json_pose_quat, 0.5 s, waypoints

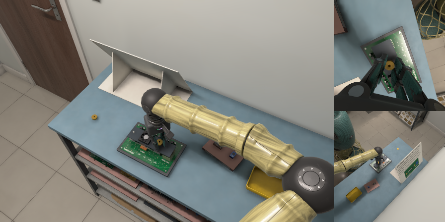R 657 -133 97, 0 -1 -100, -52 85 -1, 21. Base. Camera 129 -306 997, 59 15 -79, 22 -98 -3
{"arm": {"position": [0.657, -0.133, 0.097], "rotation": [0.001, 0.272, -0.962, 0.005], "gripper": 0.021}, "base": [0.000, 0.000, 0.000]}

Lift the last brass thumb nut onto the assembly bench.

{"arm": {"position": [0.641, -0.198, 0.097], "rotation": [0.000, -0.066, -0.998, 0.003], "gripper": 0.019}, "base": [0.001, 0.000, 0.000]}
